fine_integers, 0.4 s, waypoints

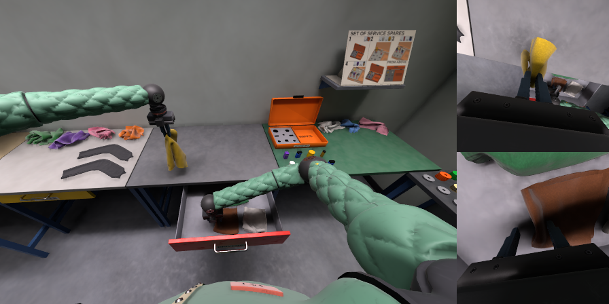R 514 39 657, 0 -8 -100, -2 -100 8, 56. L 799 256 1092, 0 0 -100, -2 -100 0, 11. Base. Head -5 44. Camera 147 -4 1579, 71 -6 -70, -9 -100 0
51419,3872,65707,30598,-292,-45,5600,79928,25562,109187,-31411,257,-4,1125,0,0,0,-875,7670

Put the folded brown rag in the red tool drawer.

51454,4516,70247,31580,-319,48,5600,79917,25523,109215,-31410,256,-4,681,-2,-1,0,-898,7686
